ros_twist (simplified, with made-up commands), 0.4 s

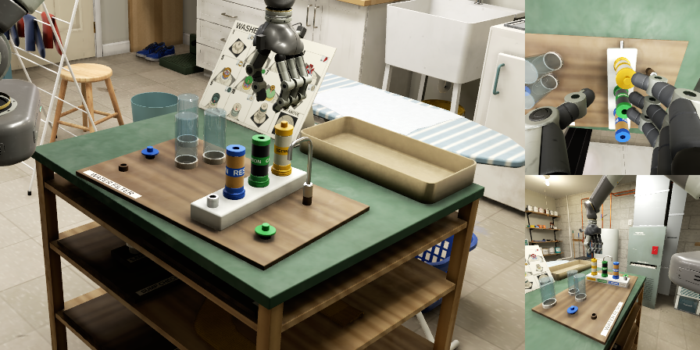R 680 202 239, 1 0 -100, 58 -81 0, 51, tips 0 -39 176, 30 36 178, 0 35 178, -30 35 178. Base. Camera 280 -1326 754, 22 88 -41, 97 -22 5

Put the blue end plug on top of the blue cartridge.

twist: {linear: {x: -0.183, y: 0.127, z: 0.007}, angular: {x: 0.00, y: 0.01, z: -0.32}}
gripper: {position: 0.052}
thumb: {thumb_x: 0.000, thumb_y: 0.003, thumb_z: -0.001}
index: {index_x: 0.000, index_y: 0.000, index_z: 0.000}
middle: {middle_x: 0.000, middle_y: 0.000, middle_z: 0.000}
ring: {ring_x: 0.000, ring_y: 0.000, ring_z: 0.000}
cmd_vel: {linear: {x: 0.000, y: 0.000}, angular: {z: 0.000}}
